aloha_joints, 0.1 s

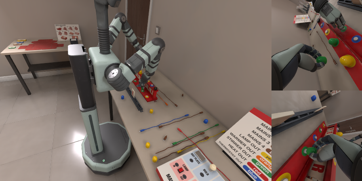R joints 125 -10 25 119 -15 20 -79, 383 57 59, 28 0 -96, 0 100 0, 17, tips 12 23 104, 20 52 105, 5 53 105, -9 36 47. L joints 146 17 -9 116 -30 -12 -88, 486 195 175, 28 6 -96, -25 97 -1, 18, tips 13 -23 104, 20 -53 105, 5 -53 105, -8 -34 48. Torso joints 688. Base. Camera -93 -755 714, 36 72 -60, 91 -40 7
[2.553, 0.299, -0.151, 2.026, -0.522, -0.211, -1.543, 0.22, 0.013, -0.023, 0.104, 0.020, -0.053, 0.105, 0.005, -0.053, 0.105, -0.008, -0.034, 0.048, 2.182, -0.173, 0.444, 2.082, -0.266, 0.348, -1.371, 0.21, 0.012, 0.023, 0.104, 0.020, 0.052, 0.105, 0.005, 0.053, 0.105, -0.009, 0.036, 0.047, 0.688, 0.000, 0.000, 0.000]

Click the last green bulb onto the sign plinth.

[2.682, 0.323, -0.263, 2.194, -0.547, -0.253, -1.689, 0.04, 0.015, -0.039, 0.099, 0.019, -0.044, 0.102, 0.004, -0.044, 0.102, -0.008, -0.035, 0.048, 2.183, -0.172, 0.444, 2.082, -0.265, 0.347, -1.369, 0.03, 0.013, 0.040, 0.099, 0.019, 0.044, 0.102, 0.005, 0.044, 0.101, -0.009, 0.036, 0.047, 0.688, 0.000, 0.000, 0.000]
